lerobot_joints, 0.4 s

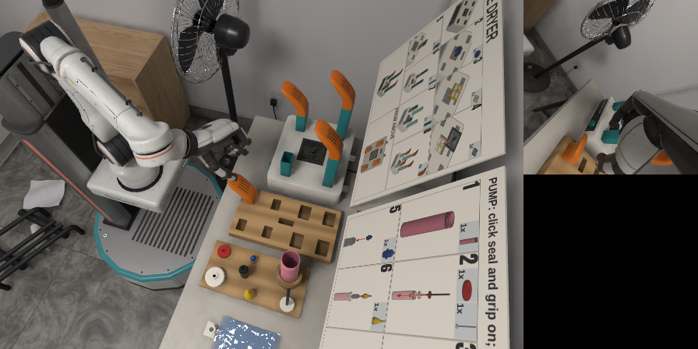R joints 26 -18 117 -104 -93 74, 479 -14 155, 51 0 -86, 2 100 1, 40, tips 21 24 177, 21 109 178, 9 62 105, -14 57 94, -31 55 85. Torso joints 280. Base. Camera 731 -470 979, -19 46 -87, 95 30 -4
{"j1.pos": 26.1, "j2.pos": -18.4, "j3.pos": 116.5, "j4.pos": -104.1, "j5.pos": -93.2, "j6.pos": 73.8, "grip.pos": 30, "thumb_x.pos": 21.2, "thumb_y.pos": 24.0, "thumb_z.pos": 176.6, "index_x.pos": 21.5, "index_y.pos": 109.2, "index_z.pos": 178.1, "middle_x.pos": 9.0, "middle_y.pos": 62.1, "middle_z.pos": 105.3, "ring_x.pos": -14.3, "ring_y.pos": 57.2, "ring_z.pos": 93.6, "little_x.pos": -30.6, "little_y.pos": 55.1, "little_z.pos": 85.0, "t1.pos": 280.0, "forward.pos": 0.0, "left.pos": 0.0, "turn_left.pos": 0.0}

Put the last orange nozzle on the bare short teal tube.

{"j1.pos": 29.2, "j2.pos": -16.0, "j3.pos": 122.2, "j4.pos": -105.8, "j5.pos": -88.6, "j6.pos": 64.4, "grip.pos": 29, "thumb_x.pos": 21.2, "thumb_y.pos": 23.4, "thumb_z.pos": 176.5, "index_x.pos": 21.5, "index_y.pos": 109.1, "index_z.pos": 178.1, "middle_x.pos": 9.1, "middle_y.pos": 62.2, "middle_z.pos": 105.4, "ring_x.pos": -14.6, "ring_y.pos": 57.3, "ring_z.pos": 93.9, "little_x.pos": -30.2, "little_y.pos": 55.1, "little_z.pos": 84.9, "t1.pos": 280.0, "forward.pos": -0.1, "left.pos": 0.0, "turn_left.pos": 0.0}
